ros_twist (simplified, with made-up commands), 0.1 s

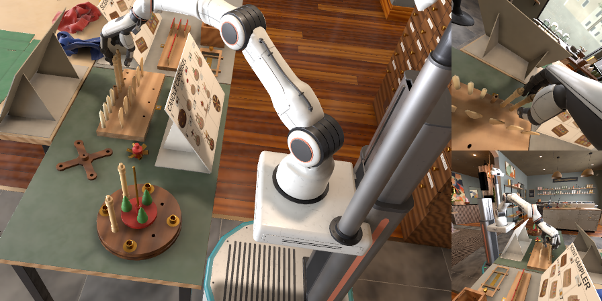R 735 -451 144, 0 0 -100, 99 -13 0, 32, tips 22 40 177, 33 93 178, 9 94 178, -14 57 93, -31 56 85. Base. Camera 286 770 1059, 1 -68 -74, -99 -10 9

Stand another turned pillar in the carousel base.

twist: {linear: {x: -0.002, y: 0.001, z: -0.016}, angular: {x: 0.00, y: 0.00, z: 0.00}}
gripper: {position: 0.032}
thumb: {thumb_x: 0.000, thumb_y: 0.000, thumb_z: 0.000}
index: {index_x: 0.000, index_y: 0.000, index_z: 0.000}
middle: {middle_x: 0.000, middle_y: 0.000, middle_z: 0.000}
ring: {ring_x: 0.000, ring_y: 0.000, ring_z: 0.000}
little: {little_x: 0.000, little_y: 0.000, little_z: 0.000}
cmd_vel: {linear: {x: 0.000, y: 0.000}, angular: {z: 0.00}}
